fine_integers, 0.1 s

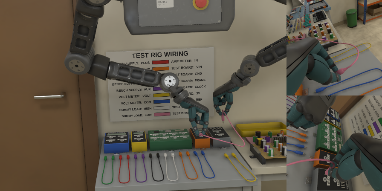R 257 -211 157, 12 -4 -99, 39 92 1, 0, tips 15 38 124, 16 56 125, 6 44 64, -10 42 56. L 137 -96 121, -33 0 -94, -2 100 1, 0, tips 15 -37 125, 16 -58 126, 7 -44 63, -10 -42 56. Base. Camera -1296 153 610, 97 -3 -23, -4 -100 -4
25736,-21054,15727,6044,29543,-304,0,1511,3836,12395,1622,5576,12465,639,4429,6390,-1015,4240,5643,13745,-9604,12055,261,-28002,-43,0,1465,-3730,12526,1589,-5790,12637,662,-4416,6340,-994,-4200,5578,0,0,0

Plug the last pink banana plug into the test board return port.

29050,-21380,14715,6497,30401,-76,0,1593,4470,12184,1717,4983,12268,631,4424,6370,-1012,4204,5694,14635,-8664,13410,130,-27113,-56,0,1596,-5076,12111,1786,-4526,12223,655,-4412,6319,-992,-4203,5569,2,5,-3
